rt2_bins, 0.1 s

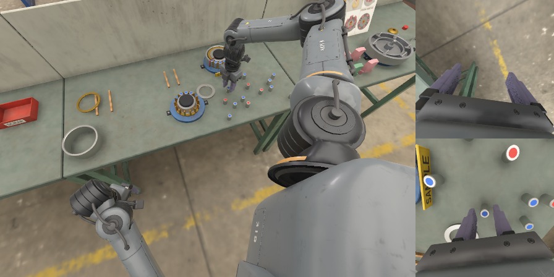R 255 -701 39, 0 0 -100, -88 48 0, 36. L 462 -35 85, 0 0 -100, 0 100 0, 94. Base. Head -73 64. Camera 178 -59 739, 12 -42 -90, -96 -29 0

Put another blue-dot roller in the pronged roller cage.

0 128 128 128 128 128 128 222 128 128 128 128 128 128 0 128 128 128 128 128
